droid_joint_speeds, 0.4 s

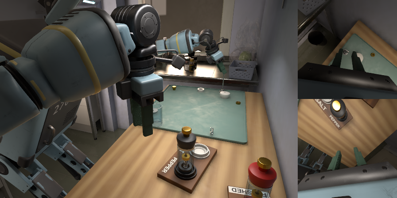R joints 136 51 -82 107 -74 106 -162, 472 -254 1040, 0 0 -100, 65 -76 0, 39. L joints 116 45 -69 54 -115 74 23, 732 489 952, 48 14 -87, 28 -96 0, 29. Torso joints 357. Base. Camera 579 -619 1272, -22 89 -41, 98 21 -5

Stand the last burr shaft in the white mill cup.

[0.00, 0.00, 0.00, 0.00, 0.00, 0.00, 0.00, 0.64, -0.09, 0.01, -0.01, 0.02, -0.01, -0.08, 0.03, 0.74, 0.000, 0.000, 0.000, 0.000]
